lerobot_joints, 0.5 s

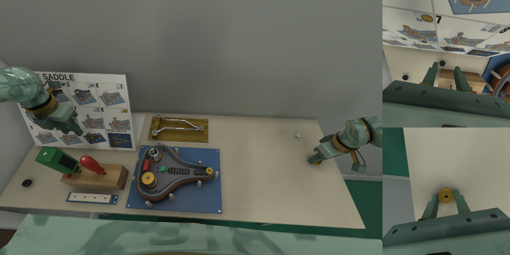R joints 66 66 -99 81 -114 62 -19, 411 -468 8, 0 1 -100, -35 94 1, 38. L joints 99 75 -119 104 107 -77 -134, 403 430 135, 0 -1 -100, -9 -100 1, 39. Torso joints 378. Base. Camera 123 4 614, 56 4 -83, 6 -100 0
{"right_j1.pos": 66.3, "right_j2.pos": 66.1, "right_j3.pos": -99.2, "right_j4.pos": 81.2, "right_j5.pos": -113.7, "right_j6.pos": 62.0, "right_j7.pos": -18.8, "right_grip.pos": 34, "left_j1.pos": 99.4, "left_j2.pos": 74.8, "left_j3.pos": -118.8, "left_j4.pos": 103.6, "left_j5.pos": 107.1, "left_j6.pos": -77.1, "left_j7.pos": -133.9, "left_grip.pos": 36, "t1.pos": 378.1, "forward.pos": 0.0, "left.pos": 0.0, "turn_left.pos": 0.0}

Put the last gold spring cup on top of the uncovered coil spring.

{"right_j1.pos": 72.5, "right_j2.pos": 66.2, "right_j3.pos": -102.1, "right_j4.pos": 96.8, "right_j5.pos": -123.1, "right_j6.pos": 68.7, "right_j7.pos": -3.7, "right_grip.pos": 27, "left_j1.pos": 99.3, "left_j2.pos": 74.6, "left_j3.pos": -118.9, "left_j4.pos": 103.6, "left_j5.pos": 107.0, "left_j6.pos": -77.0, "left_j7.pos": -133.9, "left_grip.pos": 36, "t1.pos": 379.1, "forward.pos": 0.0, "left.pos": 0.0, "turn_left.pos": 0.0}
